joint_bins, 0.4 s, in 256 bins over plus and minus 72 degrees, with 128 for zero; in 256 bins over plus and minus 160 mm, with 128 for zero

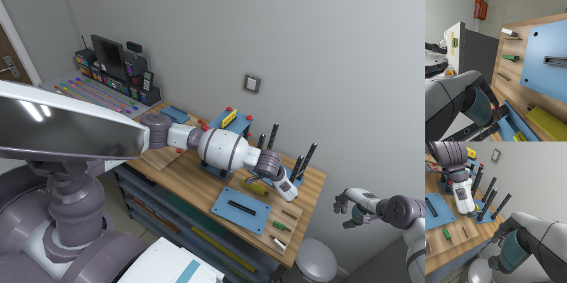R joints 127 88 -116 109 94 -46 -9, 610 -489 197, 0 1 -100, 89 46 1, 33, tips 22 31 154, 33 84 155, 9 84 154. L joints 90 8 -88 90 48 -56 -36, 701 -272 94, 69 7 -72, 26 91 33, 0, tips 21 -44 153, 24 -72 155, 9 -56 78. Torso joints 513. Base. Camera 16 -265 890, 66 34 -67, 50 -86 5

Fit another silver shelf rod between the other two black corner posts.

128 128 128 128 128 128 128 71 128 128 128 128 128 128 128 128 128 128 126 129 126 128 125 132 0 128 128 128 128 128 128 128 128 128 128 128 128 128
